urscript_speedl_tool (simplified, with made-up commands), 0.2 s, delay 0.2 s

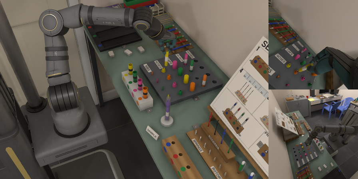R 101 726 901, 1 100 0, 92 -1 39, 2, tips 12 29 105, 14 50 106, 6 37 58. Base. Camera 872, -3 72 69, 100 4 0

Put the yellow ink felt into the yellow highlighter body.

speedl(in_tool([0.103, -0.217, -0.028, 0.00, 0.00, 0.00]), a=5)
rq_move(255)
set_thumb([0.000, 0.000, 0.000])
set_index([0.000, 0.000, 0.000])
set_middle([0.000, 0.000, 0.000])
set_base([0.000, 0.000, 0.00])
